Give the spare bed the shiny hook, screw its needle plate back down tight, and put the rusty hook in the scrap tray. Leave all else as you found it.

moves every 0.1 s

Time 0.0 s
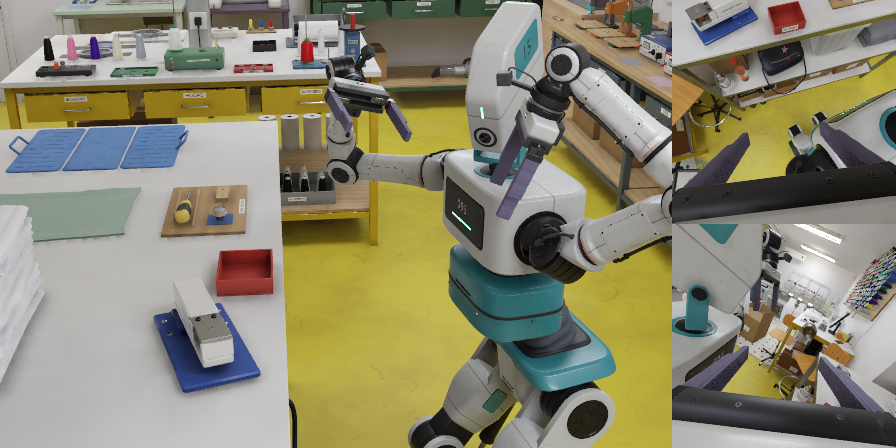C523 R522631682528527408410473465128e506681775 L572642612466593511508492599128e643627573

hold
R500498500 L500498500
R500493500e500493500 L500493500e500493500
R500486500e500486500 L500486500e500485499
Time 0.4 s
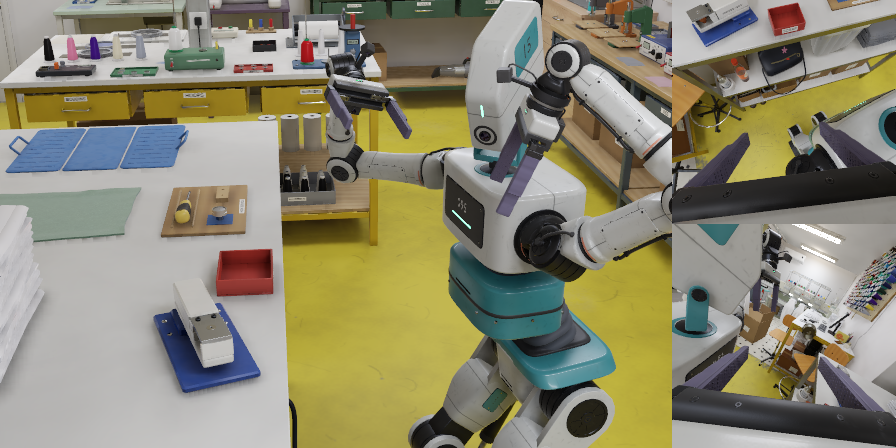C523 R522630682528527408410473465128e505680775 L572641612466593511508492599128e643626573

R500480500e500480500 L500480500e500479500
R500476500e499476499 L500475500e500477502
R500474500e499474499 L500474500e499476503
R500477500e499477499 L500477500e500478501
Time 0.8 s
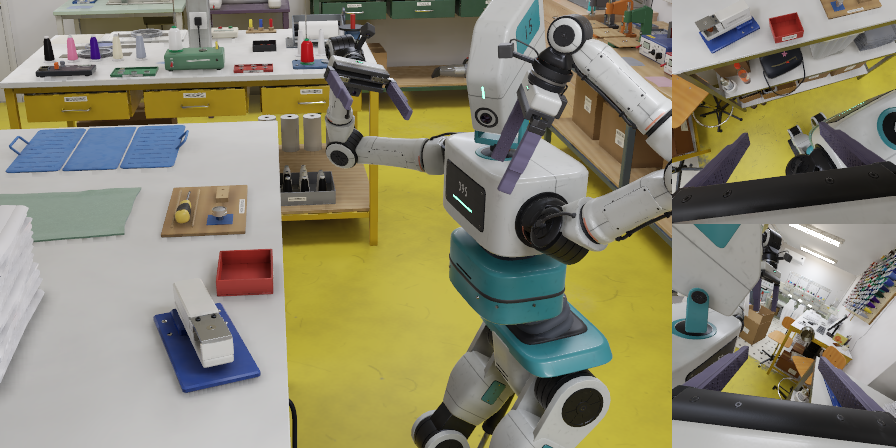C523 R522618682528527408411473465128e505670774 L572629612466593510508492599128e643616573

R500479500e500480500 L500480500e500480499
R500480500e500481501 L500480500e500480499
R500479500e500479501 L500479500e500479500
R500480500e500480501 L500480500e500479500
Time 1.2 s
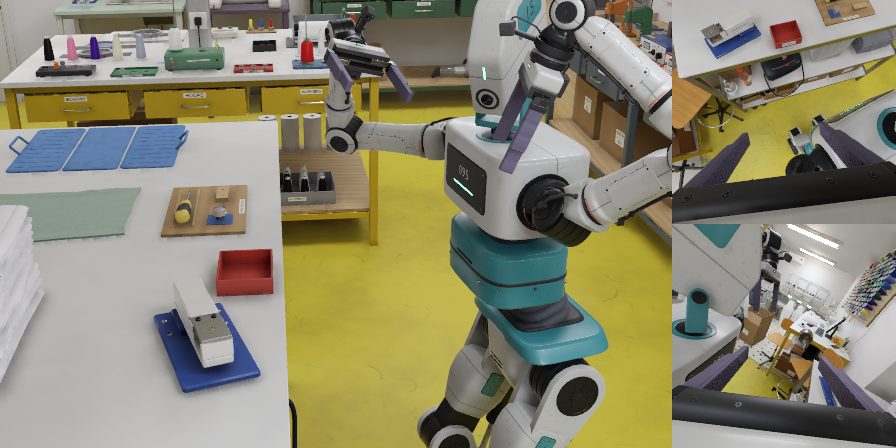C523 R522610682528527408410473465128e505660774 L572621612466593510508492599128e643607573

R500479500e500479500 L500479500e500479500
R500479500e500479500 L500479500e500479500
R500479500e500479500 L500479500e500479500
R500483500e501483501 L500483500e500481498
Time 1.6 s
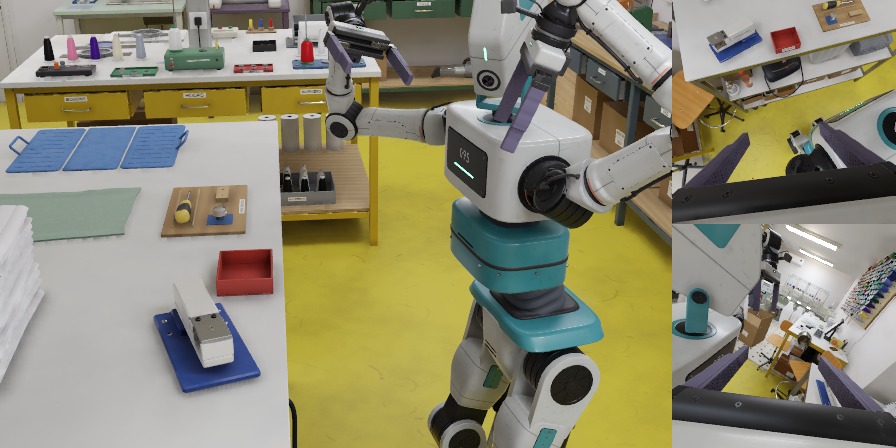C523 R522601682528527408410473465128e505651774 L572612612466593510508492599128e643598573

R500489500e502488502 L500489500e501486497
hold
hold
hold
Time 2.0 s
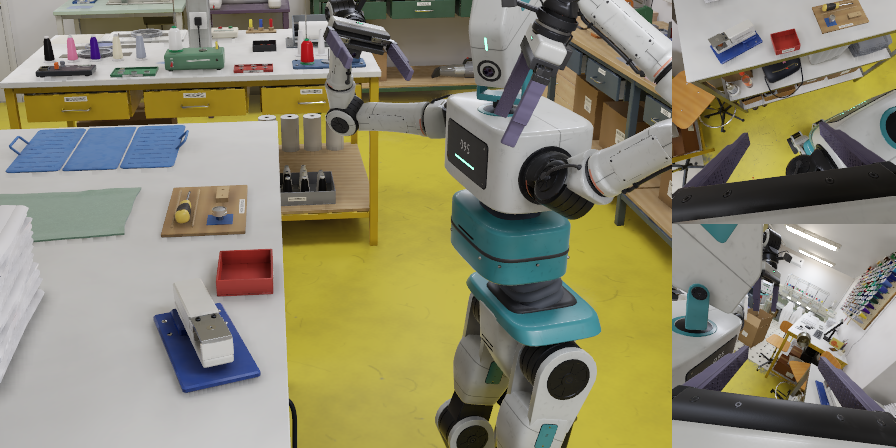C523 R522598682528527408410473465128e506648775 L572609612466593511508492599128e643594572

hold
hold
B500500501
B500500508
B500500521
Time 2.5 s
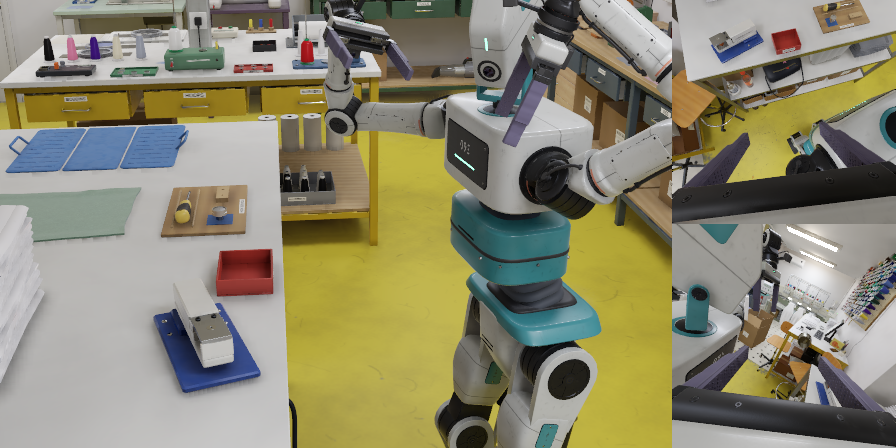C523 R522598680529527408411473463128e505648774 L573609612466593510506492599128e644594573

B500500536
R500500499 B500500548
L501500499 B500500558
R500500499 B500500566
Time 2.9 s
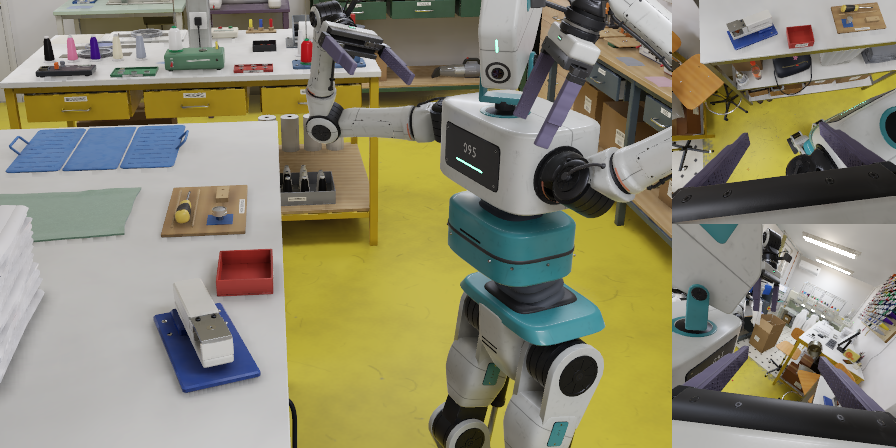C523 R523598668543527414418473450128e493648760 L585609608464593505491492599128e659594580

B500500571
B500500573
B500500572
B500500568
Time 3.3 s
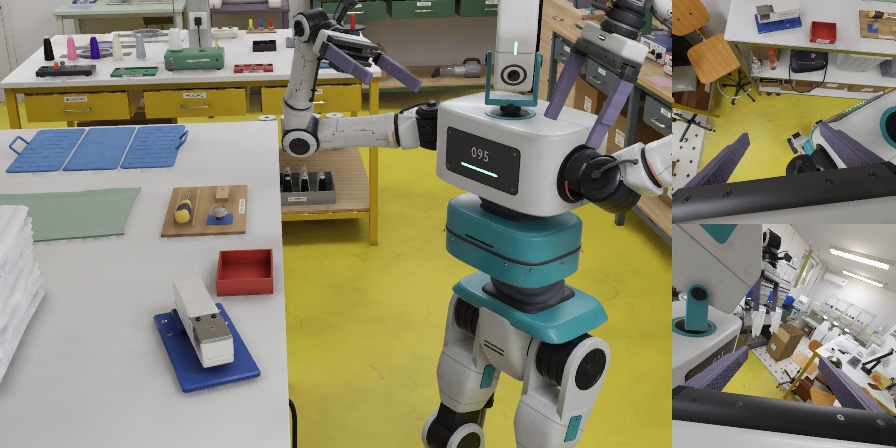C523 R528598651561527426431473433128e479648734 L602609606464593497470492595128e680594595

B500500562
B500500553
B500500542
B500500528
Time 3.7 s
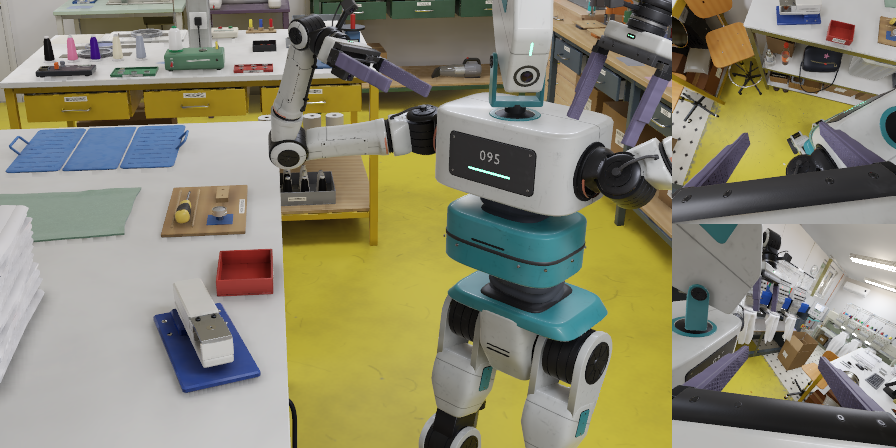C523 R534598641571527436442473424128e472648713 L613609607465593491456492589128e693594609

B500500514
R499500501 L499499500 B504500504
B514500500
B528500499
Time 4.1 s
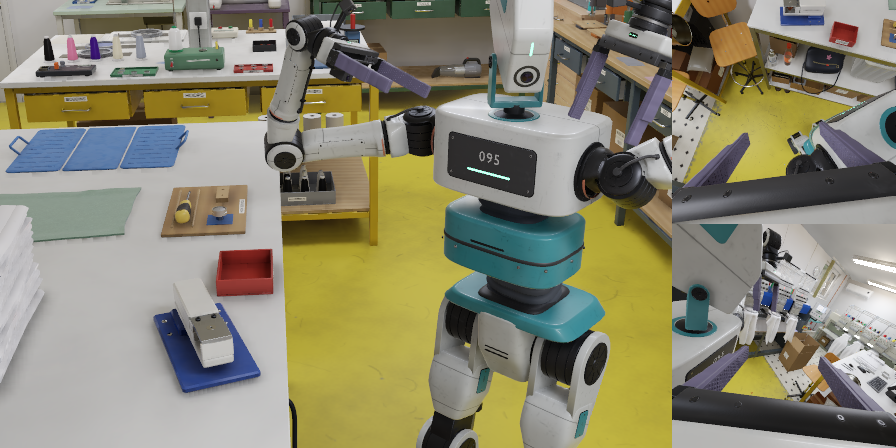C523 R532598638572527436443472423128e470648709 L612609605465593490455492589128e693594610

B541500499
B552500500
B558500500
B561500500
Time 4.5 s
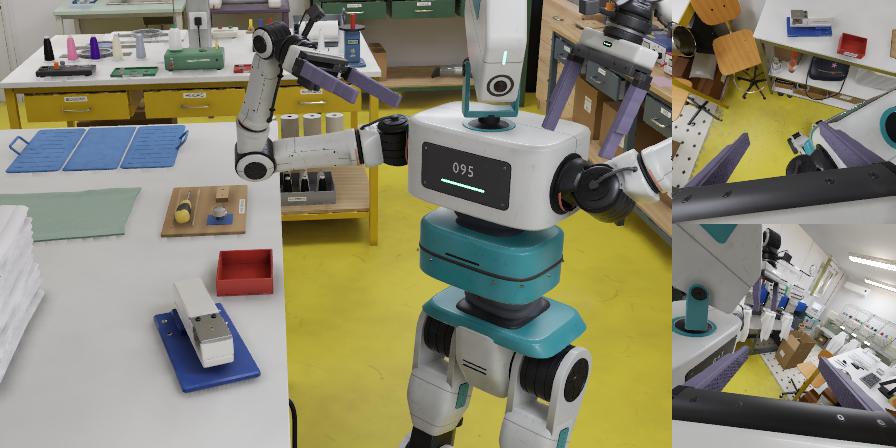C523 R516598620572527436442473423128e455648694 L596609588465593491455492589128e679594594

B560500500
B557500500
L500500501 B549500500
B539500500
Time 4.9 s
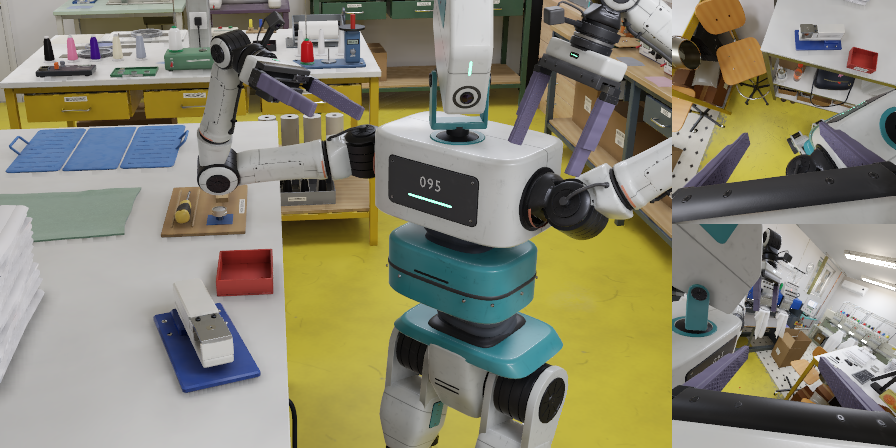C523 R499598603572527436442473423128e438648675 L579609570466593491455492589128e662594576

B526500500
B513500500
B503500495
B499500484
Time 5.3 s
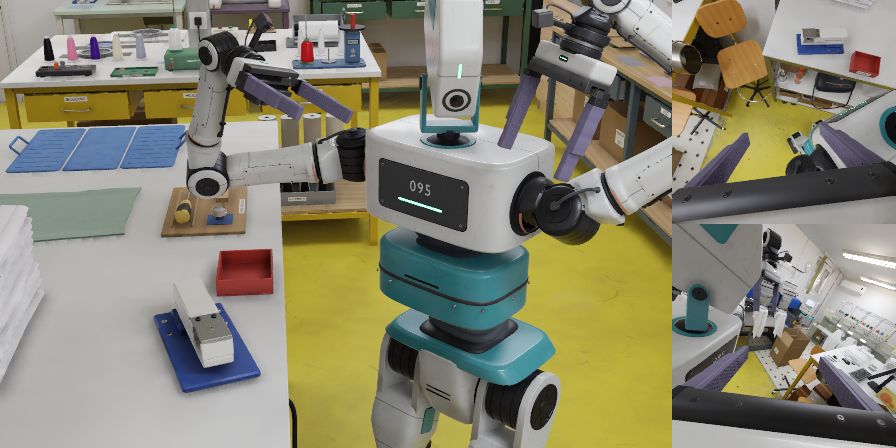C523 R496598600572527436442473423128e433648670 L575609567465593491456492589128e656594570

B499500470
R498500500 B500500457
R498500500 B500500446
L499500500 B500500437
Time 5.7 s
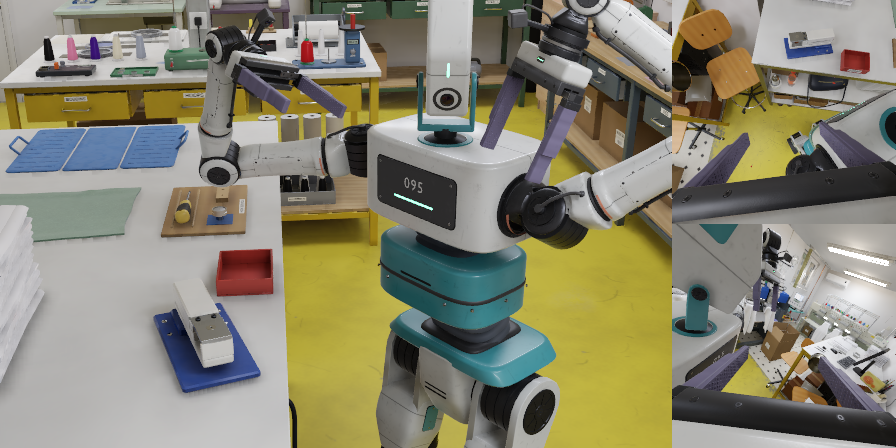C523 R490598610562527426431473432128e438648686 L564609566464593496468492595128e647594560

B501500430
R500500501 B501500427
B500500427
B500500430
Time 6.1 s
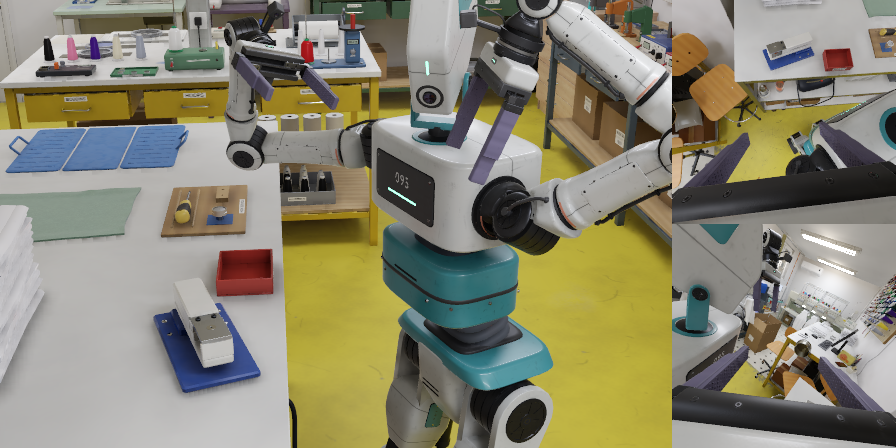C523 R485598627544527414418473449128e451648713 L547609568465593504490492599128e627594544

B500500436
B500500444
B500500454
B500500467
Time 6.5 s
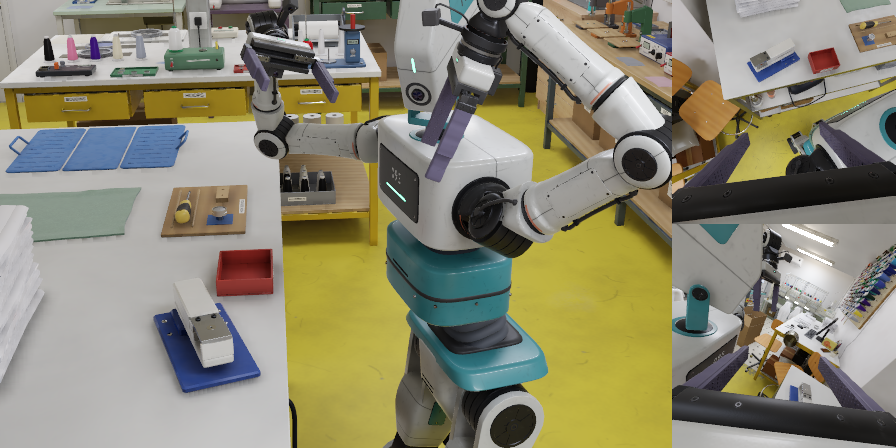C523 R484598640530527409411473463128e465648731 L536609571466593510506492599128e609594534

R500500499 B500500481
L501500499
R500500498
hold
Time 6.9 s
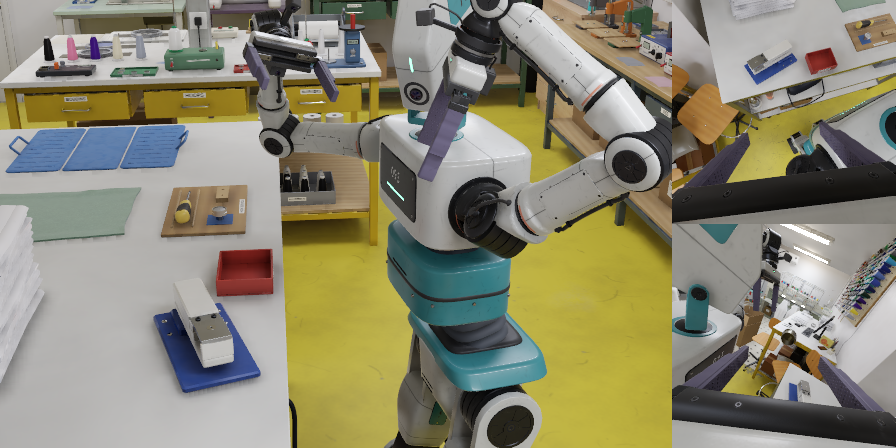C523 R484598641528527408410473465128e467648734 L534609572466593510508492599128e605594532

hold
hold
R497503504501500500500
R493508510503501500494
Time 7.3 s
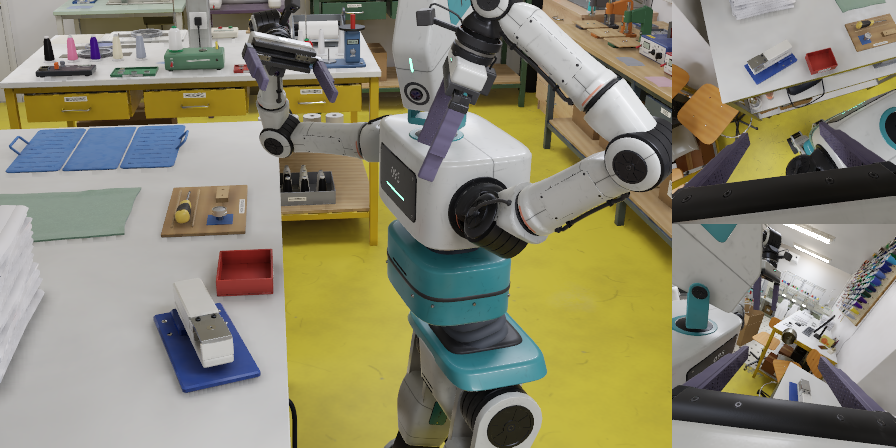C523 R483599642528529408410473464128e468648734 L534609572466593511508492599128e606594532

R486515518505503499500
R479521526506503499487
R473527535509504499500
R470531540511505499493
